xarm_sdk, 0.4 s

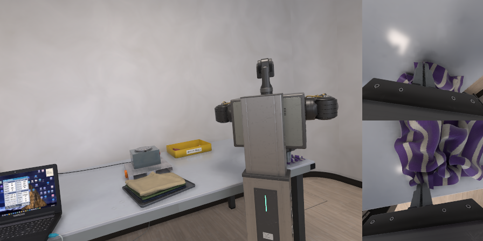R 369 -66 27, 0 0 -100, 78 -63 0, 2. L 470 56 26, 0 0 -100, 93 -36 0, 3. Base. Camera -1184 -181 545, 85 51 -12, 50 -86 -11
right.set_servo_cartesian([369.5, -66.5, 27.4, 179.8, -0.2, 51.1])
right.set_gripper_position(19)
left.set_servo_cartesian([469.9, 56.1, 26.0, -179.9, -0.1, 68.8])
left.set_gripper_position(23)
base.move(0.0, 0.0, 0.0)

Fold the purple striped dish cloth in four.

right.set_servo_cartesian([374.4, -72.2, 89.4, 180.1, 0.4, 53.1])
right.set_gripper_position(12)
left.set_servo_cartesian([480.3, 66.2, 88.6, -179.4, 0.1, 70.0])
left.set_gripper_position(46)
base.move(-0.2, 0.0, 0.0)
